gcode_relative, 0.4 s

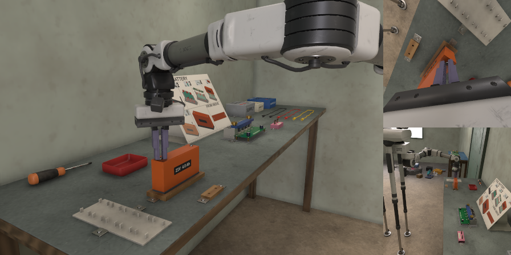R 745 231 107, 0 0 -100, 65 76 0, 7. Base. Camera 318 763 323, 52 -82 -22, -85 -53 -1

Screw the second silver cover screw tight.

G91 G1 X-0.2 Y-0.1 Z-1.0 A0.0 B0.1 C-49.3 S0.4
